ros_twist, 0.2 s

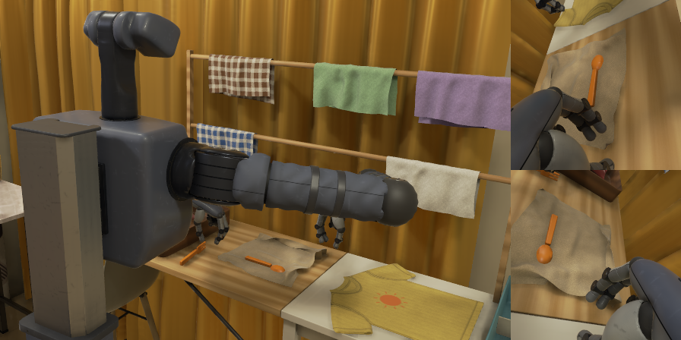R 527 -309 112, 0 0 -100, 45 89 0, 32, tips 15 23 124, 24 70 125, 6 70 125, -10 40 66, -21 39 59. L 444 31 71, -1 2 -100, -39 92 2, 28, tips 15 -25 125, 24 -69 125, 6 -68 125, -10 -40 66, -21 -39 59. Base. Camera -715 -689 680, 86 43 -28, 46 -89 4

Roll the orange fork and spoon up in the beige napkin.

right_twist: {linear: {x: 0.000, y: 0.000, z: 0.000}, angular: {x: 0.00, y: 0.00, z: 0.00}}
right_gripper: {position: 0.032}
right_thumb: {thumb_x: 0.000, thumb_y: 0.000, thumb_z: 0.000}
right_index: {index_x: 0.000, index_y: 0.000, index_z: 0.000}
right_middle: {middle_x: 0.000, middle_y: 0.000, middle_z: 0.000}
right_ring: {ring_x: 0.000, ring_y: 0.000, ring_z: 0.000}
right_little: {little_x: 0.000, little_y: 0.000, little_z: 0.000}
left_twist: {linear: {x: -0.038, y: 0.074, z: -0.027}, angular: {x: 0.06, y: 0.00, z: -0.62}}
left_gripper: {position: 0.029}
left_thumb: {thumb_x: 0.000, thumb_y: 0.000, thumb_z: 0.000}
left_index: {index_x: 0.000, index_y: 0.000, index_z: 0.000}
left_middle: {middle_x: 0.000, middle_y: 0.000, middle_z: 0.000}
left_ring: {ring_x: 0.000, ring_y: 0.000, ring_z: 0.000}
left_little: {little_x: 0.000, little_y: 0.000, little_z: 0.000}
cmd_vel: {linear: {x: 0.000, y: 0.000}, angular: {z: 0.00}}
